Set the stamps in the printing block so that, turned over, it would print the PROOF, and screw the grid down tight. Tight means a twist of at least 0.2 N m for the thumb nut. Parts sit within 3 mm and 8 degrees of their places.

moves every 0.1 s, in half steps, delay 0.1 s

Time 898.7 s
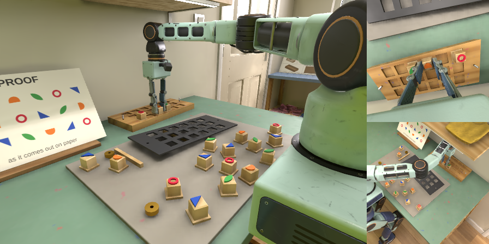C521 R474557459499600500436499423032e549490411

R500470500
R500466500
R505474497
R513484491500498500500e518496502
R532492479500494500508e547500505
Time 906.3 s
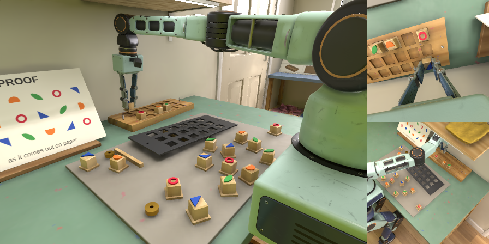C521 R443552455491599505437498423024e522489403

R496506505
hold
hold
hold
R502506499
R502512499
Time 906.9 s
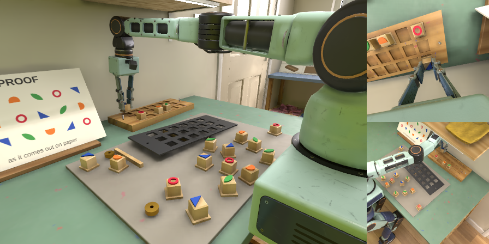C521 R442553456491599506436499423024e521490403

R500514500
R500514500
R500514500
R500512500
hold
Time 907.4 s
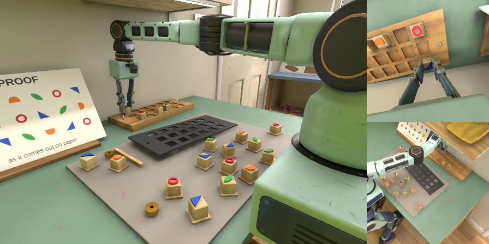C521 R442557456491599506436499423024e522492403

hold
R500502500500500500510
R500502500500500500508
hold
hold
